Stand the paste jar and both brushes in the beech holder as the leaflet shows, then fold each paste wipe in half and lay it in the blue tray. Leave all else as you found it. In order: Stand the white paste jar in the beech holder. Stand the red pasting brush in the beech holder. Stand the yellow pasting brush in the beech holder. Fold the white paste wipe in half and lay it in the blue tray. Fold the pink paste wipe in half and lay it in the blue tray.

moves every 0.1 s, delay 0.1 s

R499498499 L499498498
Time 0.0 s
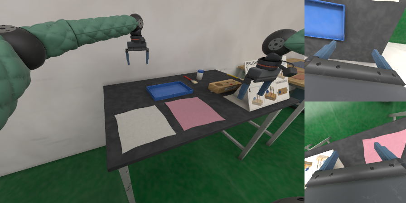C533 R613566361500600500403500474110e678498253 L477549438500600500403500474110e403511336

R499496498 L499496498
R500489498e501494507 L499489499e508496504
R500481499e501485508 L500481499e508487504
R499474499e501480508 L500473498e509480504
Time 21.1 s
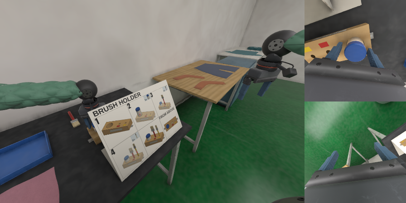C533 R613566361500600500403500474110e679498253 L428610360499600500404499474076e327537287

L499497499
L499486499
L499473499500501500466
L495463500499507500500
L490460502496513500500e502484498
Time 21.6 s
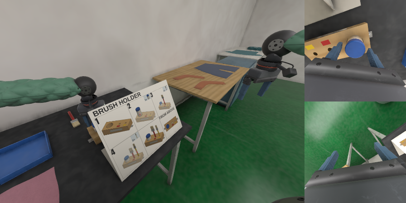C533 R613566361500600500403500474110e679498253 L428605360499600500403499474076e327535286

L483472505494521500500e503489500
L479490507492528500500
L475500508491531501500
L475503509491531502500
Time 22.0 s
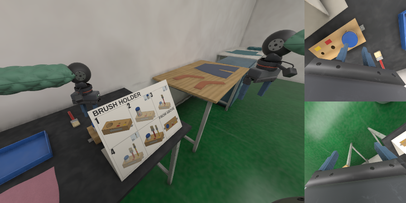C533 R613566361500600500403500474110e678498254 L422594362498600493400498503042e326531285

L475503509492530504500
L475503508493530505500e507500511
L475502508493531505500e507498510
L474502509493531505500e507499510
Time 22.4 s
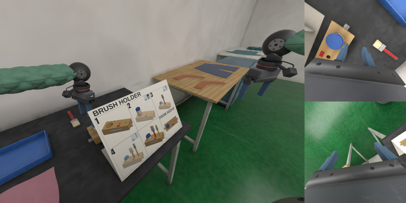C533 R613566361500600500403500474110e679498253 L411595366488598483412497547042e328532287

L474503510494531506500e506500509
L473503511495531507500e505498507
L473503511495531508500e504497505
L474502512496531508500e503496503
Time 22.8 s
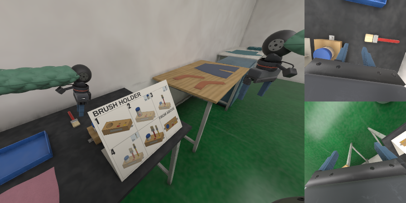C533 R613566361500600500403500474110e679498253 L400597371472594483442497582042e329531289

L474502513497531509500
L474501513499531509500
L475502513499531509500
L475502513500530509500
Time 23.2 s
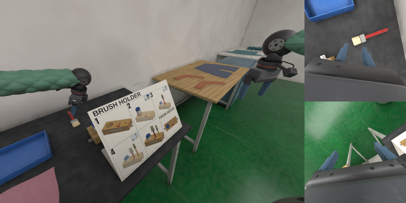C533 R613566361500600500403500474110e679498253 L389598377455589495485498599042e329529287

L475503514501531509500e493497488
L476502514501531509500e492498486
L477501514502531508500e489500481
L478504514504531508500
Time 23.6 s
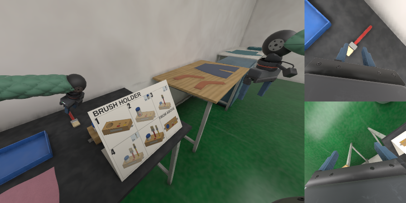C533 R613566361500600500403500474110e679498253 L379600383447583518530499595042e325528282

L480511514505528507500
L483521512504524506500
L488529507503517504500
L494533503502509502500e497515500
